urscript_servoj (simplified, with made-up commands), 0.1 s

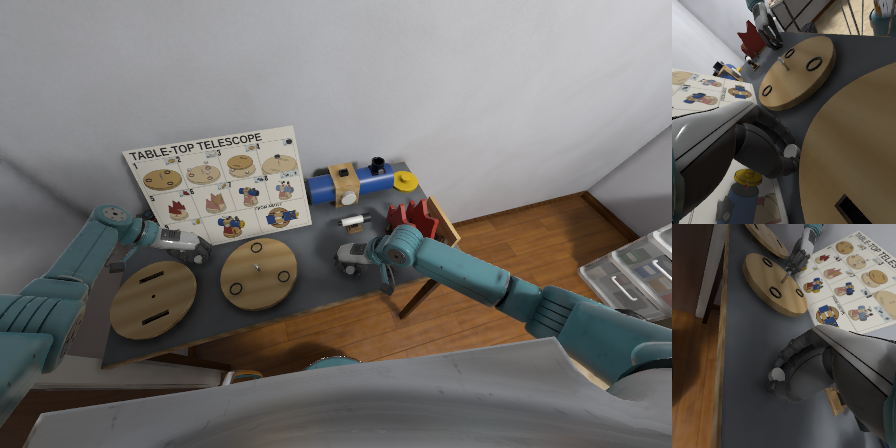R joints 25 31 -54 98 41 -48 -12, 396 -83 15, 0 0 -100, 53 85 0, 20, tips 15 27 124, 24 62 125, 6 63 125. L joints 43 31 -23 39 78 -78 -103, 487 349 15, 0 0 -100, -14 99 0, 20, tips 15 -26 125, 24 -60 125, 7 -60 125. Torso joints 333. Base. Camera 129 -9 654, 55 -7 -83, -13 -99 0
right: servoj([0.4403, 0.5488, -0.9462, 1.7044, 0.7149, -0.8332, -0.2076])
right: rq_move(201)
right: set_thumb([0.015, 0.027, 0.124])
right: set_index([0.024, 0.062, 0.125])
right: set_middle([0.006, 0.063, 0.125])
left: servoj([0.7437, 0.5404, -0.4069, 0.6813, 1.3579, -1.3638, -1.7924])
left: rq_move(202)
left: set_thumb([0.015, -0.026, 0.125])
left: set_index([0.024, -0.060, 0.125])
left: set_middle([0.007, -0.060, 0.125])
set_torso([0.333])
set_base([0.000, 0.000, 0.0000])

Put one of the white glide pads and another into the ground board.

right: servoj([0.4405, 0.5501, -0.9456, 1.7071, 0.7153, -0.8341, -0.2072])
right: rq_move(246)
right: set_thumb([0.016, 0.039, 0.122])
right: set_index([0.023, 0.058, 0.123])
right: set_middle([0.006, 0.059, 0.123])
left: servoj([0.7411, 0.5414, -0.4057, 0.6870, 1.3595, -1.3660, -1.7884])
left: rq_move(246)
left: set_thumb([0.016, -0.039, 0.122])
left: set_index([0.023, -0.056, 0.124])
left: set_middle([0.006, -0.056, 0.124])
set_base([0.000, 0.000, 0.0005])
